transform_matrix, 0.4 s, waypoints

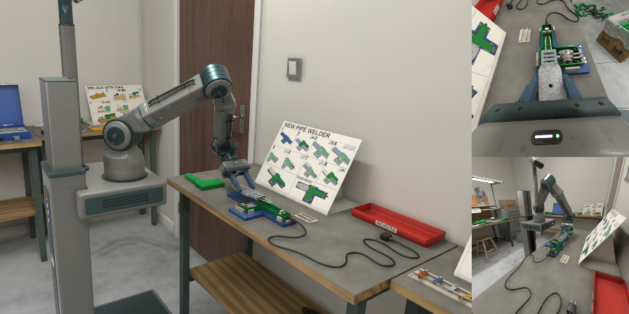R 457 -209 57, 2 -81 -58, -100 -3 1, 50. Base. Camera -381 -1398 575, 53 80 -26, 84 -54 4
matrix: 0.027 -0.999 0.020 0.457 -0.584 -0.033 -0.811 -0.209 0.811 0.010 -0.585 0.057; gripper: 0.050
base: 0.000 0.000 0.000

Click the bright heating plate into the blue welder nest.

matrix: 0.032 -0.999 0.028 0.459 -0.572 -0.041 -0.819 -0.205 0.820 0.010 -0.573 0.048; gripper: 0.036
